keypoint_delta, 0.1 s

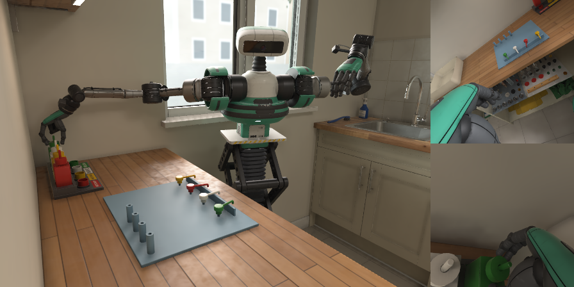R -662 304 1159, 0 100 0, -100 0 -8, 41, tips 14 18 124, 24 74 125, 6 75 125, -10 41 57, -22 42 52. L 491 100 1145, 0 100 0, 75 0 66, 96, tips 15 12 123, 21 -106 124, 4 -106 125, -13 -107 122, -28 -104 102. Base. Camera 438, 0 26 97, 100 0 0

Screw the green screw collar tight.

R500500500496501526503500472t500499500i500501500m500499500r500500504l501498503 L500500499 B500500500
